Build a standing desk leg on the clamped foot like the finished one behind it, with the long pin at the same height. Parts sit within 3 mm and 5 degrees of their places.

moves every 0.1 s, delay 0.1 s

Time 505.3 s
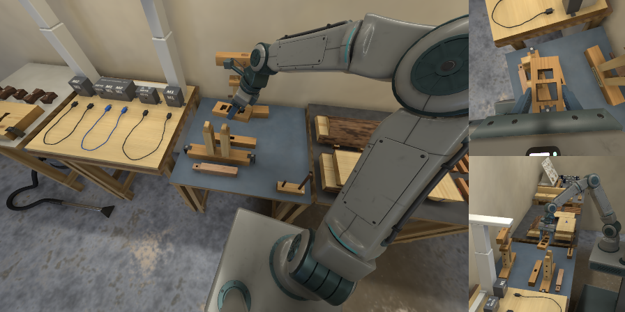C557 R489615374458590511525500597057e562531301

R467508488502490503500
R482518493
R493520497500499501500
R499516499
R501509500
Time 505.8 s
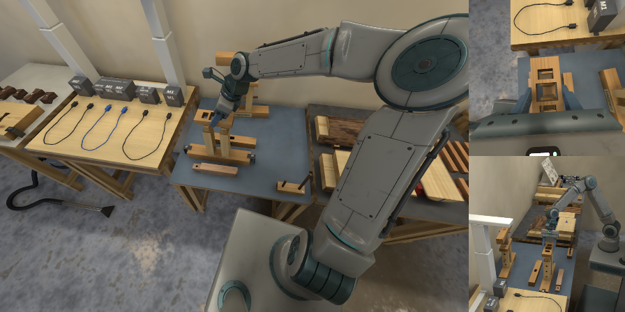C557 R479622370454589508516499599057e560534307

hold
hold
hold
hold
R500501500
R500503500
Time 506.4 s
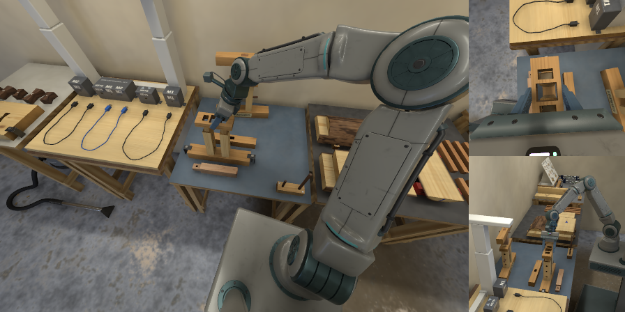C557 R479623370454589508516499599057e560535307

R501505500
R501506500
R500505500
R500505500
R500505500
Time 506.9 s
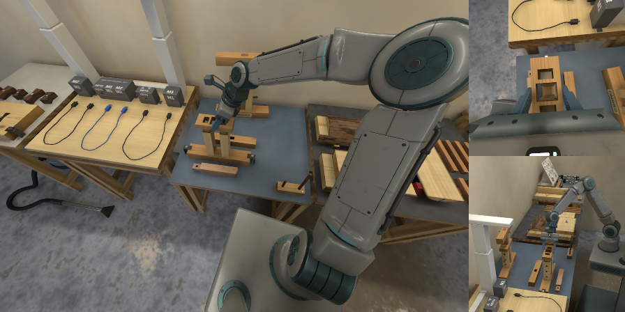C557 R479626370454589508516499599057e561536308

R500506500
R500506500
R500505500
R501505499
R500506499
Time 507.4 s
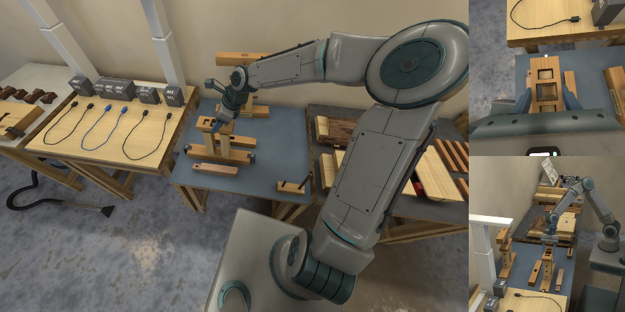C557 R479629370454589508516499599057e561537310

R500506500
R500505500
R500505500
R500505500
R500504500
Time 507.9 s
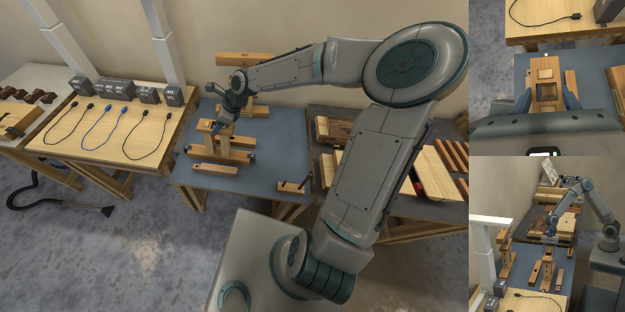C557 R479632370454589508516499599057e560538311

hold
hold
R500500500
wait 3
R500500500500500500515
hold
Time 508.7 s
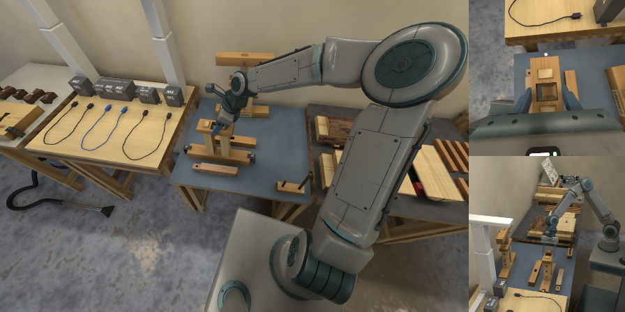C557 R479632370454588509516499599072e560538311

hold
hold
R501497500
R502490500
R508482497
R519474492
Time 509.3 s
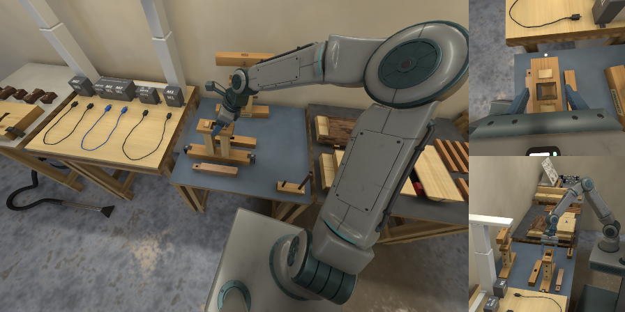C557 R480628370454589509516499599072e561536308

R531474486500499499493
R542485480500496499500
R548496477500495499489
R551501476500494499500
R551503474500493498493
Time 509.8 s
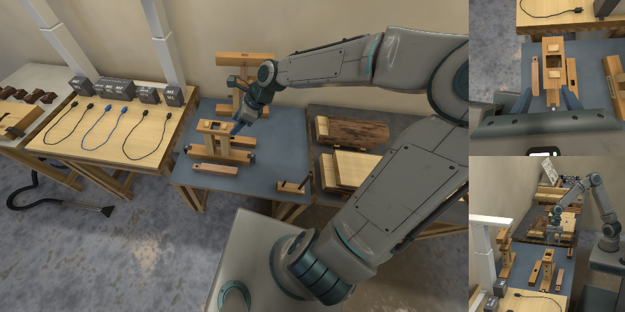C557 R503622359456590506510498600060e572529291

R551503475500493498500
R552503475499494498494
R552503475499494499500
R551503475500493499494
R551502475500493498500
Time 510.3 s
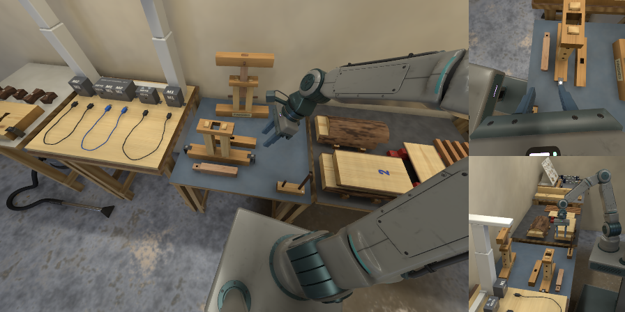C557 R530624346458591500498499600041e584528274

R551502475500493498500
R551503475499494499500e515503472
R552503475499494499500
R552503475500493498500
R548506476500494499500
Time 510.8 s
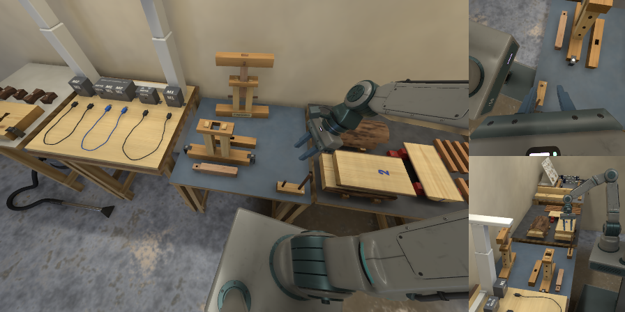C557 R558625333461592494486500599041e592530258

R541515479499495499500
R529523484499497499500
R512524491
R501518497500499499500
R498509500
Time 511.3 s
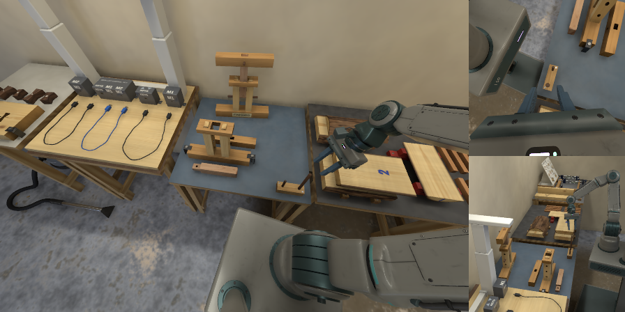C557 R570635325462592492480501598041e600535255

hold
hold
hold
hold
R499505500
R497511500
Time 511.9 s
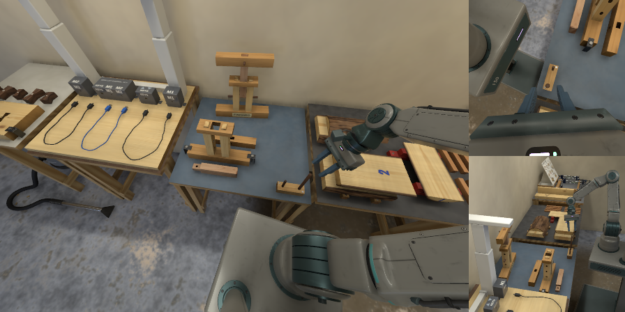C557 R570636325462592492480501598041e600535256

R495519500
R494524500
R494524499
R496520499
R497514499
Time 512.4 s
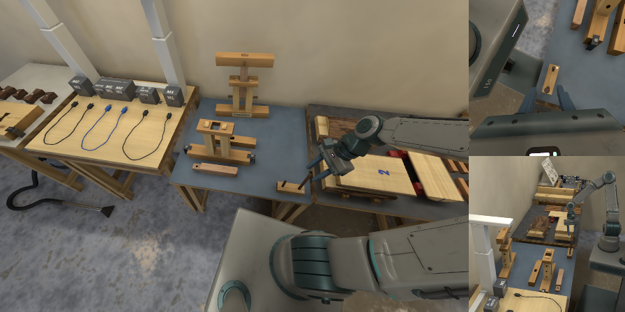C557 R567646325462592492480501598041e604539262

R498510499
R499505500500501500500
hold
hold
R500500500500500500460
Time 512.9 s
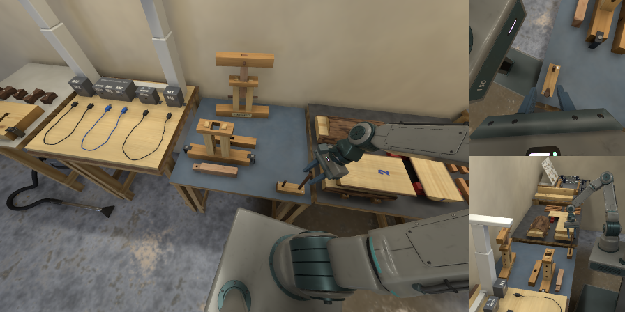C557 R567650325462592492481501598041e605540264

hold
hold
hold
hold
hold
R500492500
